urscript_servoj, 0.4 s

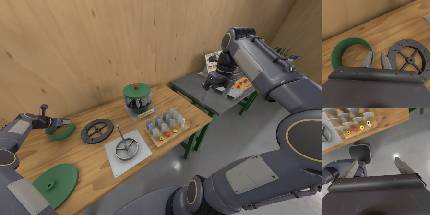R joints 33 -3 23 73 -19 105 -16, 336 -388 382, 0 0 -100, 0 -100 0, 110. L joints 23 52 2 47 12 46 -55, 730 411 110, 61 -23 -76, -35 -94 0, 26. Torso joints 504. Base. Camera 52 -28 673, 70 -26 -66, -35 -94 0
servoj([0.5761, -0.0588, 0.3999, 1.2763, -0.3311, 1.8398, -0.2757]) # right
rq_move(0) # right
servoj([0.4033, 0.9010, 0.0433, 0.8194, 0.2155, 0.7986, -0.9609]) # left
rq_move(196) # left
set_torso([0.504])
set_base([0.000, 0.000, 0.0000])

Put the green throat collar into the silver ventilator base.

servoj([0.5759, -0.0592, 0.4002, 1.2767, -0.3322, 1.8404, -0.2753]) # right
servoj([0.4372, 0.9517, 0.0745, 0.7708, 0.2357, 0.7900, -1.0100]) # left
set_base([0.000, 0.000, -0.0002])
